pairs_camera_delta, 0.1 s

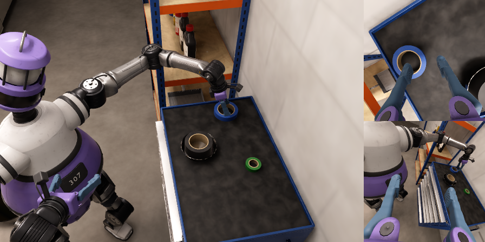R -289 164 832, 11 -37 92, 99 -2 -13, 100. L 195 -61 1334, 33 64 69, -4 74 -67, 56. Camera 2003, -1 -67 -74

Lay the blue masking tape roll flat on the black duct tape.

L: position x=+11 y=+5 z=+22 rotation rx=+0.2 ry=-0.5 rz=-1.2
